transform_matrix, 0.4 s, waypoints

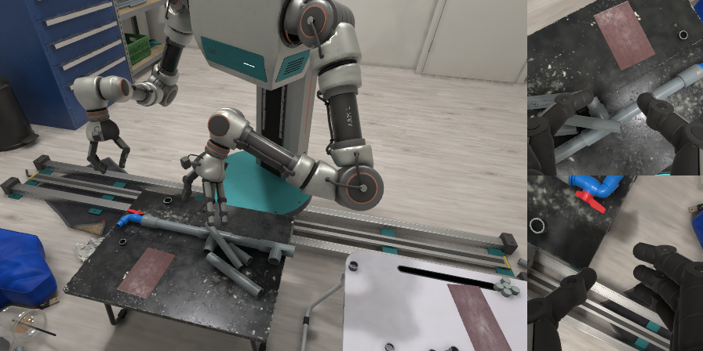R 465 -211 447, 13 26 -96, 90 -45 0, 35, tips 0 -27 145, 23 26 146, 0 26 146, -23 26 146. L 410 145 478, 54 -6 -84, -7 -100 3, 42, tips 0 31 145, 23 -103 129, 0 -29 147, -23 -103 129. Base. Camera 734 693 1058, -58 -53 -62, -69 72 2
right matrix: 0.427 0.895 0.127 0.465 0.856 -0.446 0.263 -0.211 0.292 -0.004 -0.956 0.447; gripper: 0.035; thumb: 0.000 -0.027 0.145; index: 0.023 0.026 0.146; middle: 0.000 0.026 0.146; ring: -0.023 0.026 0.146
left matrix: 0.839 -0.073 0.539 0.410 -0.047 -0.997 -0.061 0.145 0.541 0.026 -0.840 0.478; gripper: 0.042; thumb: 0.000 0.031 0.145; index: 0.023 -0.103 0.129; middle: 0.000 -0.029 0.147; ring: -0.023 -0.103 0.129
base: 0.000 0.000 0.000

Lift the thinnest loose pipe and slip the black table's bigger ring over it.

right matrix: 0.427 0.895 0.127 0.465 0.855 -0.446 0.266 -0.211 0.294 -0.005 -0.956 0.447; gripper: 0.036; index: 0.023 0.026 0.147; middle: 0.000 0.026 0.147; ring: -0.023 0.026 0.147
left matrix: 0.929 -0.075 0.361 0.346 -0.068 -0.997 -0.031 0.010 0.363 0.005 -0.932 0.417; thumb: 0.000 0.030 0.145; middle: 0.000 -0.029 0.146
